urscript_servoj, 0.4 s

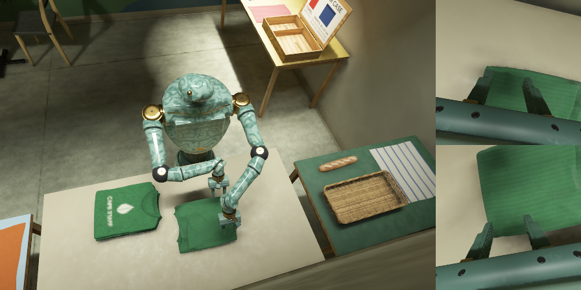R joints 83 5 -95 100 82 -111 -46, 469 43 941, 50 -2 -87, -2 -100 1, 50. L joints 92 9 -101 61 -134 70 42, 671 51 942, 50 -2 -87, -3 -100 1, 50. Torso joints 341. Base. Camera 907 -174 2293, -48 18 -86, 23 97 8
servoj([1.4534, 0.0939, -1.6500, 1.7515, 1.4364, -1.9403, -0.8072]) # right
rq_move(138) # right
servoj([1.5990, 0.1500, -1.7668, 1.0590, -2.3409, 1.2221, 0.7268]) # left
rq_move(140) # left
set_torso([0.341])
set_base([0.000, 0.000, 0.0000])

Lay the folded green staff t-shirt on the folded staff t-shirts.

servoj([1.4319, 0.0495, -1.6630, 1.6886, 1.4116, -1.9264, -0.8240]) # right
servoj([1.5733, 0.1698, -1.7612, 1.0570, -2.3433, 1.1882, 0.7294]) # left
set_base([0.000, 0.000, -0.0005])
